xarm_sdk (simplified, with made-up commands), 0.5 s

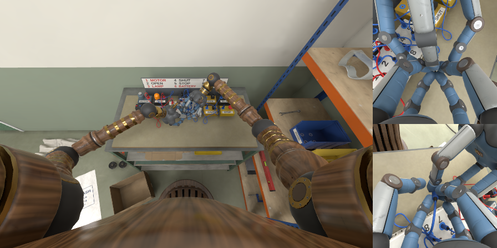R 621 0 157, -46 59 -66, 83 55 -9, 58, tips 0 -38 179, 15 0 180, 0 39 179, -15 0 180. L 605 25 143, 32 -62 -72, -39 -78 49, 7, tips 0 17 177, 17 -3 177, 1 -10 173, -10 2 173. Base. Head 0 60. Camera 104 1 920, 50 0 -87, 0 -100 0
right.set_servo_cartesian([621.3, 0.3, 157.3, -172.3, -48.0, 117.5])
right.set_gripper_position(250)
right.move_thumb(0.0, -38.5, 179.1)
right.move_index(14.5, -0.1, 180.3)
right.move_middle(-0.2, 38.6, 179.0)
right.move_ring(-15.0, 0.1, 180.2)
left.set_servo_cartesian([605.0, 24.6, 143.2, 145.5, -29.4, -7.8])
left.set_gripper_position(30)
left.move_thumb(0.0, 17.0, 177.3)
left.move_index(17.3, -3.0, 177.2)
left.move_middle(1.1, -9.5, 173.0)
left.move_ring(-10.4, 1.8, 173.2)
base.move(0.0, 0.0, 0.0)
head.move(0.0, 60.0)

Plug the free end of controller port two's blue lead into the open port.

right.set_servo_cartesian([621.5, 0.1, 157.2, -172.3, -48.0, 117.4])
right.set_gripper_position(252)
right.move_thumb(0.0, -38.6, 179.3)
right.move_index(0.4, -0.2, 171.4)
right.move_middle(-0.2, 38.7, 178.9)
right.move_ring(1.8, -0.2, 171.5)
left.set_servo_cartesian([605.1, 24.6, 143.1, 145.5, -29.3, -7.8])
left.set_gripper_position(41)
left.move_thumb(0.0, 18.2, 177.4)
left.move_index(18.5, -3.0, 177.3)
left.move_middle(1.2, -10.6, 173.0)
left.move_ring(-12.5, 1.9, 173.4)
base.move(0.0, -0.1, 0.0)
head.move(0.1, 60.0)
